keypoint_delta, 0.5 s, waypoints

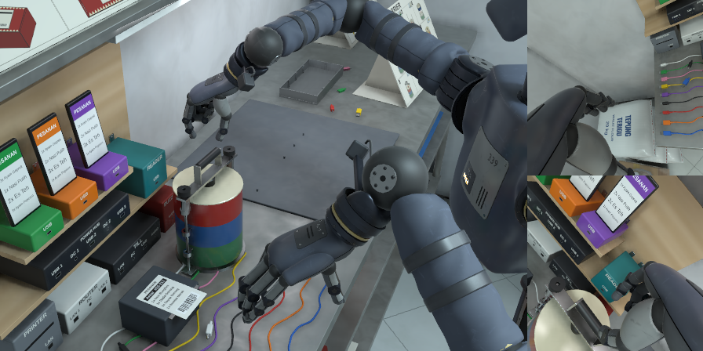R -105 663 1126, -4 100 2, -99 -4 10, 23, tips 15 20 124, 15 74 126, 6 43 74, -10 40 65, -21 39 60. L 49 598 599, 0 100 0, 100 0 8, 96, tips 15 12 123, 21 -106 124, 4 -106 125, -13 -107 122, -28 -104 102. Base. Camera 973, 1 56 83, 100 -2 0

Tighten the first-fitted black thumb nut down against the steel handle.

R546506596497500474488497457t500500500i500500500m500501499r500500500l500500500 L500501499 B500500500
